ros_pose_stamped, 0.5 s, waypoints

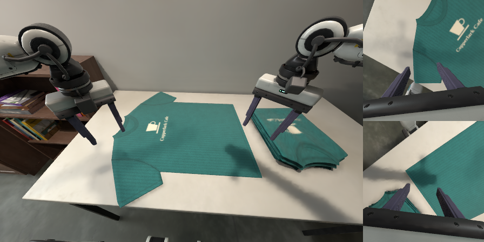R 447 -239 201, -1 0 -100, 65 76 0, 80. L 394 271 192, 0 0 -100, 66 -75 0, 80. Base. Camera 152 6 508, 71 5 -70, 7 -100 0
right_pose: {position: {x: 0.4466, y: -0.2388, z: 0.2013}, orientation: {x: -0.349, y: -0.937, z: 0.001, w: 0.003}}
right_gripper: {position: 0.0795}
left_pose: {position: {x: 0.3939, y: 0.2715, z: 0.1924}, orientation: {x: 0.936, y: 0.352, z: -0.002, w: 0.001}}
left_gripper: {position: 0.0801}
base: {forward: 0.0000, left: 0.0000, turn_left: 0.000}

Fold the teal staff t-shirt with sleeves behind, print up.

right_pose: {position: {x: 0.4574, y: -0.2623, z: 0.1497}, orientation: {x: -0.505, y: -0.863, z: 0.000, w: 0.001}}
right_gripper: {position: 0.0665}
left_pose: {position: {x: 0.4296, y: 0.3076, z: 0.1439}, orientation: {x: 0.863, y: 0.505, z: 0.001, w: -0.001}}
left_gripper: {position: 0.0671}
base: {forward: -0.0003, left: 0.0000, turn_left: 0.000}
